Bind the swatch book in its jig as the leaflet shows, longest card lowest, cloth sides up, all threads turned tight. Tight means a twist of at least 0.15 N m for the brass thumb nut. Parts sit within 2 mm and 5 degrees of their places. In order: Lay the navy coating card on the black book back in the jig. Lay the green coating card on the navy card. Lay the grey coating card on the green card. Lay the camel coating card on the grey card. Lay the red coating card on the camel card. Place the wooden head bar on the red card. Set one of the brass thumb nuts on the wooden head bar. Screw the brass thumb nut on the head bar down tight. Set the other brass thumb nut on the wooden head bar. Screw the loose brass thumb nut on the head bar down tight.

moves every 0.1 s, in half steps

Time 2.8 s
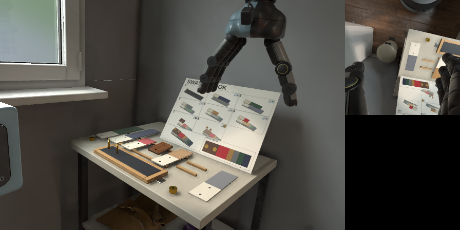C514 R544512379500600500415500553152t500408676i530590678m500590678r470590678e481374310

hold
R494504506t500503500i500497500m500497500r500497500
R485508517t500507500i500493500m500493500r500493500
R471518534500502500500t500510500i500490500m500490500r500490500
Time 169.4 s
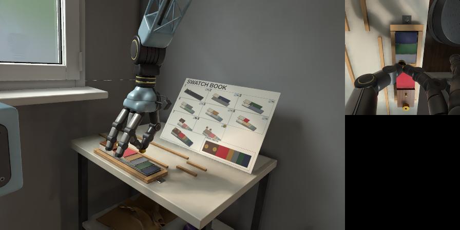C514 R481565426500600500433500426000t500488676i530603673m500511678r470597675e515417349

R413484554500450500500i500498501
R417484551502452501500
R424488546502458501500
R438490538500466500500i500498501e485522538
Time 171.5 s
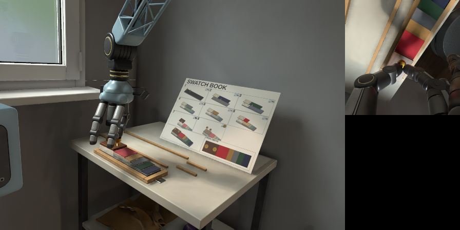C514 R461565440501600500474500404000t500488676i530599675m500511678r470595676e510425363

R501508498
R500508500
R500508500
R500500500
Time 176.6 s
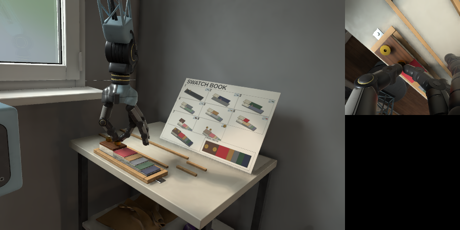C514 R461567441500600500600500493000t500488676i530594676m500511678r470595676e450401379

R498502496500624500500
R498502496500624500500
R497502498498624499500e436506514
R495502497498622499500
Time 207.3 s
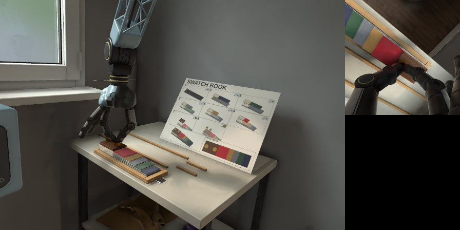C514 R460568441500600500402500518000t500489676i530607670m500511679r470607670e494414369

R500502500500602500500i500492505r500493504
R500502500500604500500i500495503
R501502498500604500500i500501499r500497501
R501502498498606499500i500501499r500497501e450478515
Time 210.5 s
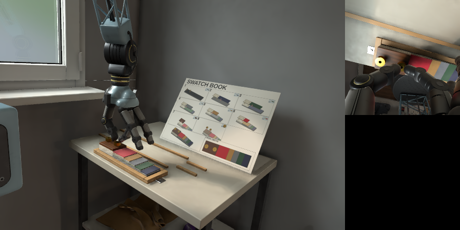C514 R461568441500600501588501452015t500480675i530613666m500518677r470613666e444401380

R498470499500498500500t500480502i500513490m500523502r500514489
R501458498500482500500t500489501m500510501
R503452499500462500500i500505496m500502500e522472466
R506448497499444502500r500504496
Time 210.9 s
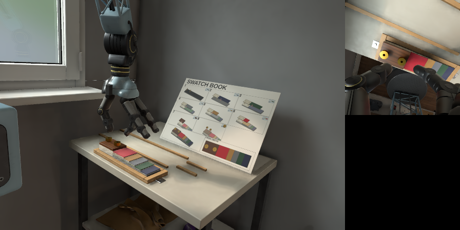C514 R461559441500600501595500468045t500466676i530624658m500533678r470621661e445397376

R509444492499432502500m500499500
R513442489499426502500
R514444487500426500500
R521448484498428499500
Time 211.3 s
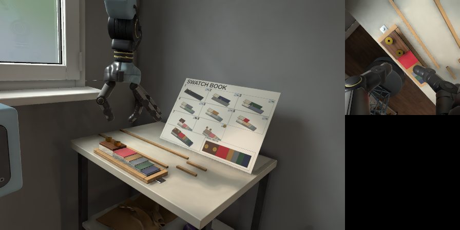C514 R464548438500600501598500518044t500465676i530624657m500533678r470621660e452390367

R522450483498428499500
R523456481497436501500
R519464483499446502500
R514474487499460502500
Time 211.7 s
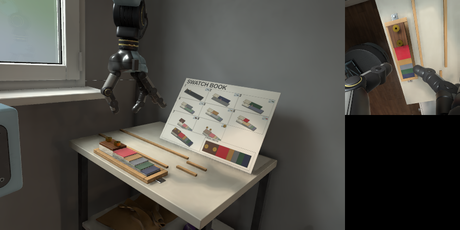C514 R468540435500600500582500557044t500465676i530624657m500533678r470621660e458386358

R508480493500472500500
R505490496500486500500
hold
hold
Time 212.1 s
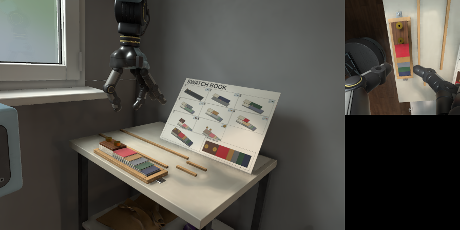C514 R469538434500600500576500565044t500465676i530624657m500533678r470621660e460384356

hold
hold
hold
hold
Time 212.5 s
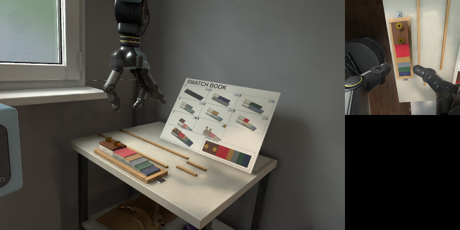C514 R469538434500600500577500564044t500465676i530624657m500533678r470621660e460384356

hold
hold
hold
hold
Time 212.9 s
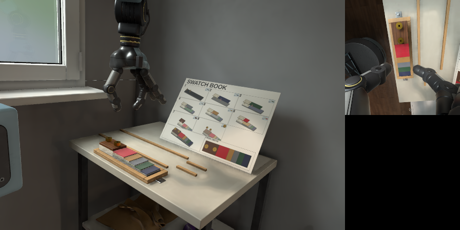C514 R469538434500600500577500564044t500465676i530624657m500533678r470621660e460384356

done
